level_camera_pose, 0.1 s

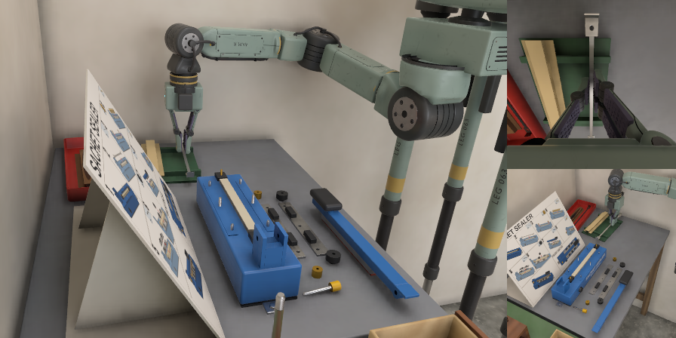R -143 401 1046, 0 100 0, 97 0 24, 5. Base. Camera 1201, 3 40 92, 100 -7 0
R464600512500600500597500524005 B500500500

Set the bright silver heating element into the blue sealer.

R466592507500600500597500524000
